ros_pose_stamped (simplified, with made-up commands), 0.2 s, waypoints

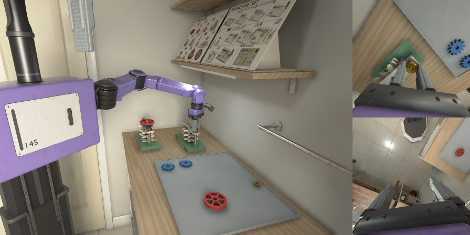R 508 -165 582, 0 0 -100, 0 100 0, 94. L 237 730 142, -1 0 -100, -7 -100 0, 29. Base. Camera 764 -285 572, -52 80 -30, 84 55 1
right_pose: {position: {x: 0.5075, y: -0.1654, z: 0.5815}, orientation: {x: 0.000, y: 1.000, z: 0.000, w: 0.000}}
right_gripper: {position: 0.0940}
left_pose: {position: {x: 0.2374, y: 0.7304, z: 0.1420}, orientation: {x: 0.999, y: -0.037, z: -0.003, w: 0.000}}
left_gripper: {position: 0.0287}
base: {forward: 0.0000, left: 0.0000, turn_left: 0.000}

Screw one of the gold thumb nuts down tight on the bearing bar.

right_pose: {position: {x: 0.5082, y: -0.1656, z: 0.5812}, orientation: {x: 0.000, y: 1.000, z: 0.000, w: 0.000}}
left_pose: {position: {x: 0.2395, y: 0.7299, z: 0.1417}, orientation: {x: 0.936, y: -0.352, z: 0.000, w: 0.003}}
left_gripper: {position: 0.0228}
